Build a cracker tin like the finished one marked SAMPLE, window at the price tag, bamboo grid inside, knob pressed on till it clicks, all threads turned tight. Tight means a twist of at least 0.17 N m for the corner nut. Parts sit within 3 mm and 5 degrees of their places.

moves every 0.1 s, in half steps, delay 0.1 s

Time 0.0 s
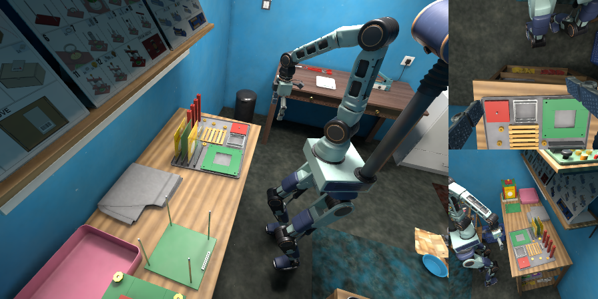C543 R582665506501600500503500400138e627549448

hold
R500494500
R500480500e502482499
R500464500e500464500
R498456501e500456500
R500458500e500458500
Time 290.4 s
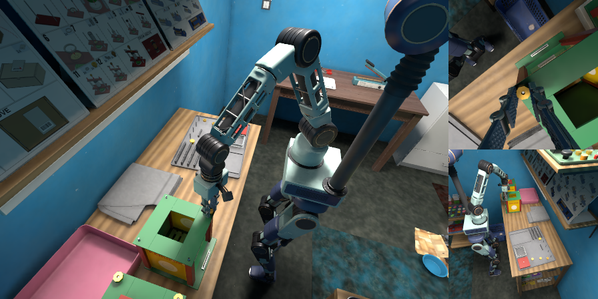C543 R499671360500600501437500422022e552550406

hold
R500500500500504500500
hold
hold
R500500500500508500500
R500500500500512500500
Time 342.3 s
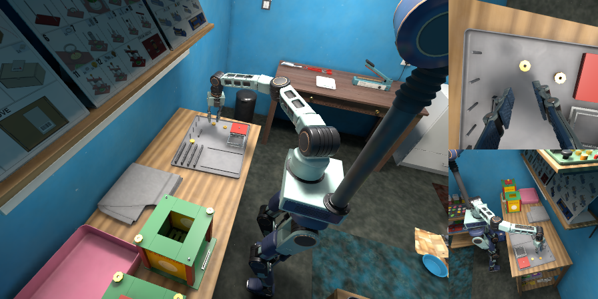C543 R500711549496599510596501528037e570627489

R500506525
hold
R497498499502500499500
hold
hold
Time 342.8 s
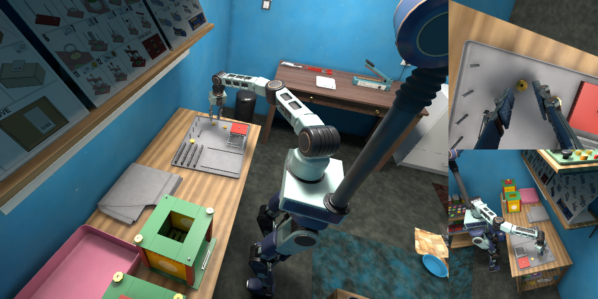C543 R500712554496599511594500534037e568628489

hold
hold
R498514501
R496532502500502500500
R496542500
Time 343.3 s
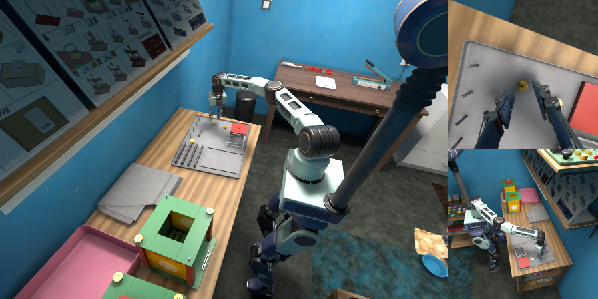C543 R500716554496599512594500534037e567630488

R497542499500502500500
R498532501
R498520501
R500508500
hold
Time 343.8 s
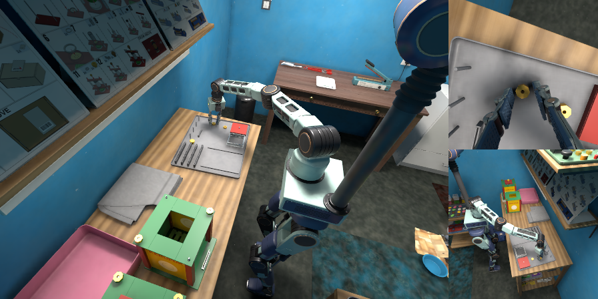C543 R499723554496599511594500533037e564634487

hold
R500500500500500500472
hold
hold
hold
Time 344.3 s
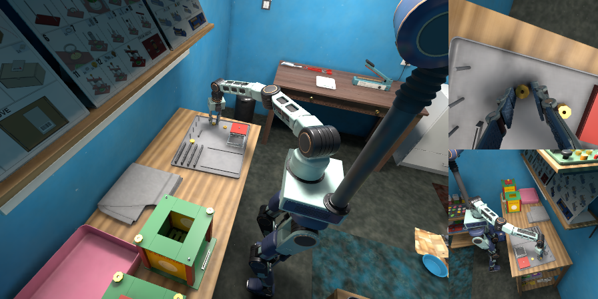C543 R499723554496599512594500533023e564634487

hold
hold
hold
hold
R500480500e513494502
R498460492500496500500
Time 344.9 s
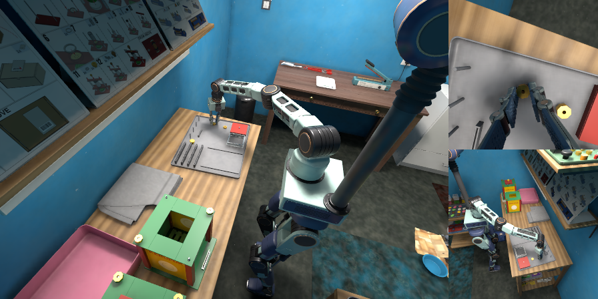C543 R499723554496599512594500533022e565633488

R488450452498484501500
R478452409497472499500
R478460384498466496500e547456511
R475462375496462497500e540464506
R473464374495462498500e523462501
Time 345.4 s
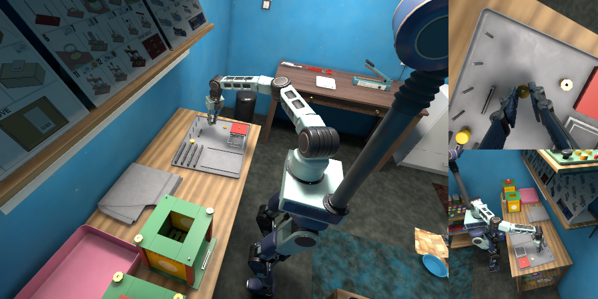C543 R495711534495599511585498552022e577621491

R475464373495462498500e509468500
R473462374496460497500e501472497
R473462374496460497500e495474496
R474464371496462497500e485474494
R474464371497462499500e480474493
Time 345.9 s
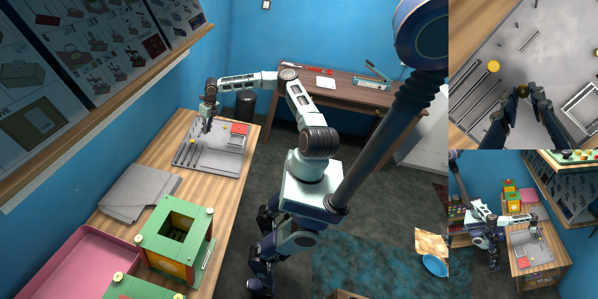C543 R488701500494600507561499579022e578612490

R474464371497460499500e475476491
R473462374496460500500e465482489
R473464374496460500500e459482488
R474464376497462499500e453482484
R475464373497462499500e449484482
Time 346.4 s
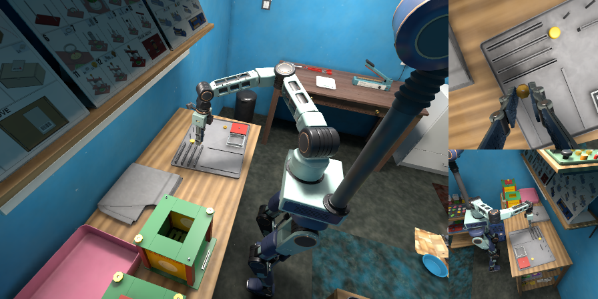C543 R481691465493600503528500596022e568606486

R477466374497462499500e446488479
R476464376498462501500e441486475
R475464375496462502500e435486469
R475464375496462502500e434490465
R475464373497462504500e430490458
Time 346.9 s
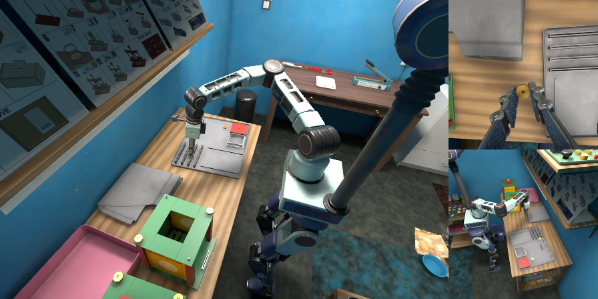C543 R474681431492600498492501600022e551602479

R476464376499462503500e430490454
R476464376499462503500e429490448
R475466377497462504500e430492442
R475464377497462504500e432494437
R478466383497464504500e437494434
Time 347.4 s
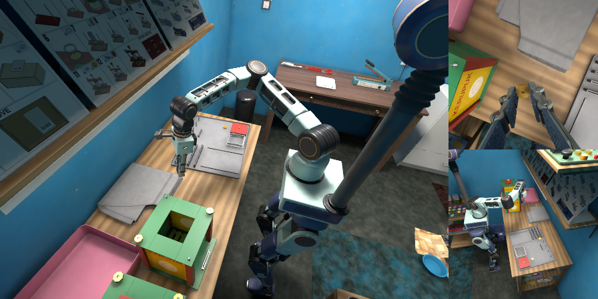C543 R467672397491599495456501590022e531599463

R481470394497468504500e445494436
R485478422499476503500e463494452
R490486453499486503500e478500471
R496494480499494503500
hold
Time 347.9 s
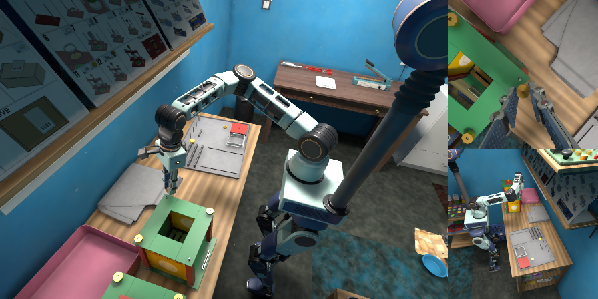C543 R463665375491599492437500578022e521598451

hold
hold
hold
R497502499
R494504497
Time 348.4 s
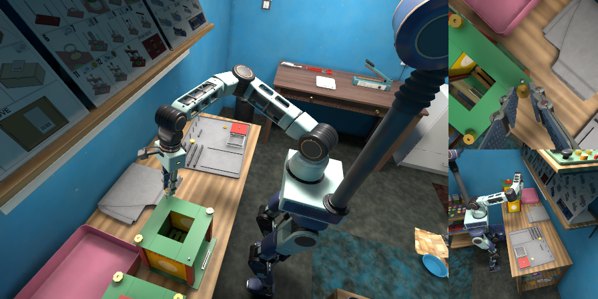C543 R463665375490599492437500578022e521598451

R493506495
R493506495
R493506495
R493508495
R495508496
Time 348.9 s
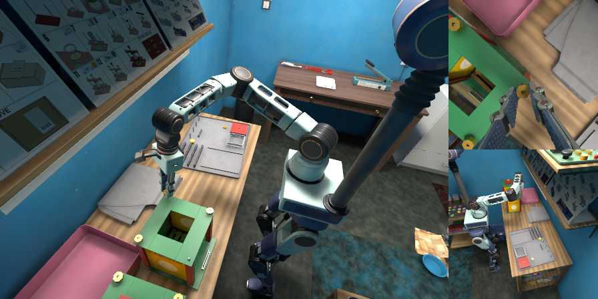C543 R460667374491599492437500578022e520599449

R496508497
R497510499
R500512500
R500510500
R500510500
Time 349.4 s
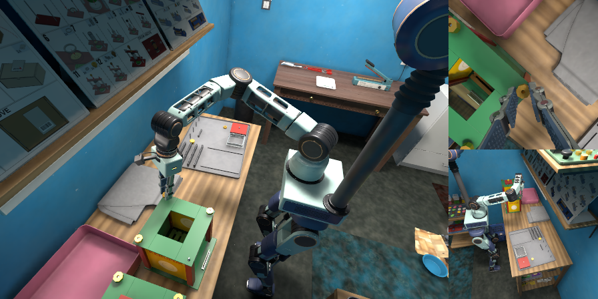C543 R460670373490599492437500578022e519600449

R500510500
R498510501
R498500501
hold
hold
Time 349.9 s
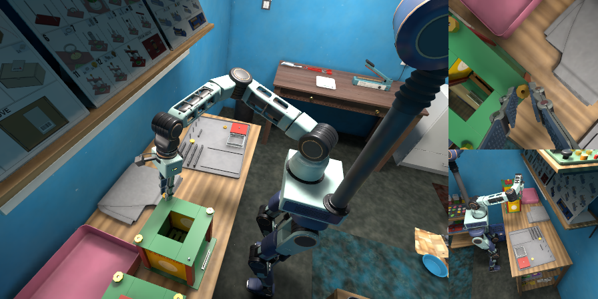C543 R460670373490599492437500578022e519600449

hold
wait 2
R498500501500500500511
hold
hold
R502500499
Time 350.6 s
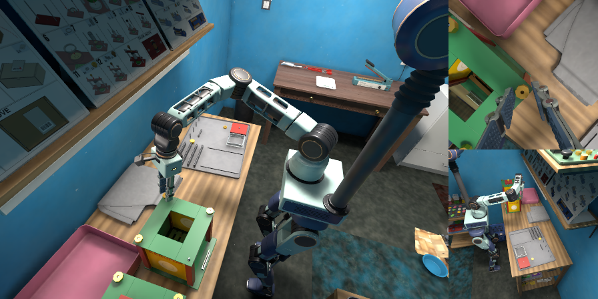C543 R460670373490599492437500578034e519600449

hold
R500502500501500497500
R500502500504500495500
R499504498507500492500
R499504498508500489500
